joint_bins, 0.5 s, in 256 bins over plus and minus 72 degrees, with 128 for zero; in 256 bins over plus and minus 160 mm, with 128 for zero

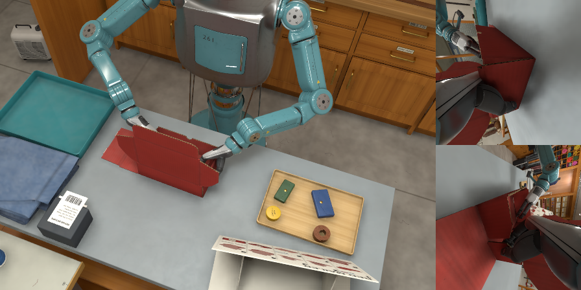R joints 56 45 -63 99 69 -39 -60, 559 -140 48, 59 2 -81, -2 100 1, 0, tips 13 40 123, 22 51 125, 4 52 125. L joints 40 32 -48 99 37 -40 -56, 581 110 31, 75 8 -66, -8 100 4, 29, tips 17 -42 124, 21 -86 126, 4 -87 125. Torso joints 281. Base. Camera 1305 333 1337, -55 -15 -82, -31 95 3

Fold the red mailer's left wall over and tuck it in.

128 128 128 127 128 128 128 1 129 128 128 128 128 128 128 127 127 131 128 125 124 131 129 123 30 128 128 128 128 129 128 128 129 128 128 128 128 128
